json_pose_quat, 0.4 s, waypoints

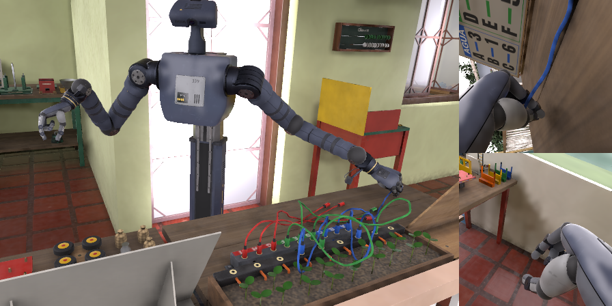R 419 -413 214, 36 16 -92, 74 -65 17, 15, tips 15 25 124, 15 68 126, 6 43 74, -10 40 66, -21 39 59. L -11 831 19, -46 52 -72, -69 -72 -9, 0, tips 8 -48 123, 18 -44 123, 6 -45 63, -10 -43 56, -22 -41 51. Base. Camera 1451 557 611, -91 -26 -32, -29 96 4
{"right": {"position": [0.419, -0.413, 0.214], "rotation": [0.003, 0.886, 0.419, 0.201], "gripper": 0.015, "thumb": [0.015, 0.025, 0.124], "index": [0.015, 0.068, 0.126], "middle": [0.006, 0.043, 0.074], "ring": [-0.010, 0.040, 0.066], "little": [-0.021, 0.039, 0.059]}, "left": {"position": [-0.011, 0.831, 0.019], "rotation": [0.175, -0.868, 0.328, 0.330], "gripper": 0.000, "thumb": [0.008, -0.048, 0.123], "index": [0.018, -0.044, 0.123], "middle": [0.006, -0.045, 0.063], "ring": [-0.010, -0.043, 0.056], "little": [-0.022, -0.041, 0.051]}, "base": [0.000, 0.000, 0.000]}

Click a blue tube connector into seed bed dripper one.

{"right": {"ring": [-0.010, 0.041, 0.065]}, "left": {"position": [-0.010, 0.831, 0.015], "gripper": 0.010, "thumb": [0.015, -0.026, 0.124], "index": [0.017, -0.069, 0.126], "middle": [0.006, -0.044, 0.073], "ring": [-0.010, -0.041, 0.062], "little": [-0.022, -0.039, 0.059]}}
